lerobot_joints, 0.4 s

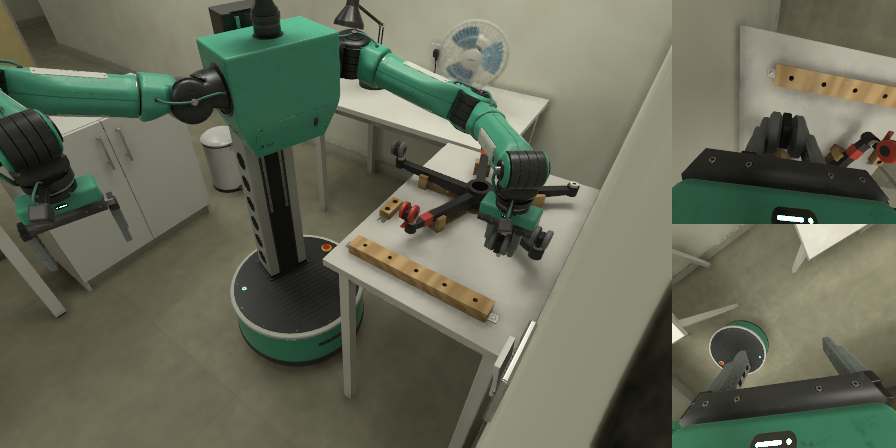R joints 15 109 -7 108 110 -93 15, 422 -557 344, 0 0 -100, 0 -100 0, 110. L joints 77 21 -67 63 -112 103 146, 741 171 180, -1 6 -100, -95 -31 -1, 41. Torso joints 623. Base. Camera 1083 -469 820, -64 40 -66, 56 83 -4
{"right_j1.pos": 15.4, "right_j2.pos": 108.5, "right_j3.pos": -6.9, "right_j4.pos": 107.7, "right_j5.pos": 109.8, "right_j6.pos": -93.0, "right_j7.pos": 14.6, "right_grip.pos": 100, "left_j1.pos": 77.3, "left_j2.pos": 20.5, "left_j3.pos": -66.8, "left_j4.pos": 63.4, "left_j5.pos": -111.7, "left_j6.pos": 103.5, "left_j7.pos": 146.3, "left_grip.pos": 37, "t1.pos": 623.1, "forward.pos": 0.0, "left.pos": 0.0, "turn_left.pos": 0.0}

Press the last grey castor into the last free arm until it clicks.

{"right_j1.pos": 15.4, "right_j2.pos": 108.5, "right_j3.pos": -7.0, "right_j4.pos": 107.6, "right_j5.pos": 109.8, "right_j6.pos": -93.0, "right_j7.pos": 14.5, "right_grip.pos": 100, "left_j1.pos": 77.6, "left_j2.pos": 31.9, "left_j3.pos": -64.3, "left_j4.pos": 70.7, "left_j5.pos": -108.5, "left_j6.pos": 106.1, "left_j7.pos": 142.0, "left_grip.pos": 27, "t1.pos": 623.1, "forward.pos": 0.0, "left.pos": 0.0, "turn_left.pos": 0.0}
